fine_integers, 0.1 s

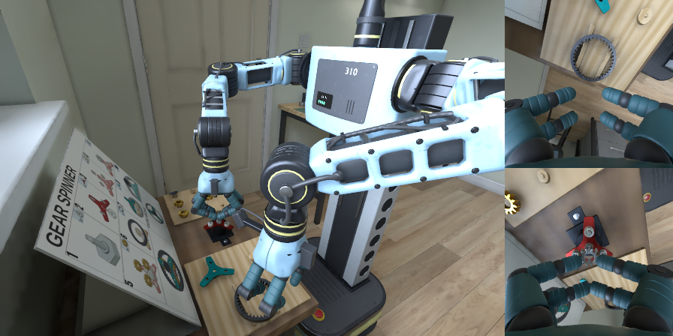R 491 31 58, 7 15 -99, -90 44 1, 15, tips 19 -15 109, 19 16 110, -19 8 105, -19 -5 105. L 481 276 86, 1 1 -100, -91 -41 -1, 29, tips 19 23 109, 19 -23 109, -19 -22 109, -19 23 109. Base. Camera 650 480 449, -44 -77 -46, -88 48 3
49103,3102,5818,-15874,25516,1351,1523,1858,-1510,10926,1857,1633,10977,-1857,795,10499,-1857,-489,10486,48104,27591,8602,-26278,17039,-3,2936,1855,2282,10940,1857,-2274,10911,-1857,-2210,10901,-1857,2254,10909,0,0,0

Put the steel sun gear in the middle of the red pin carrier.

49116,3231,5655,-15863,25462,1366,36,1858,-1010,10626,1857,833,10477,-1857,895,10599,-1857,-589,10586,48111,27571,8604,-26265,17032,10,2944,1856,2285,10934,1857,-2206,10892,-1857,-2160,10878,-1857,2237,10905,-2,5,3
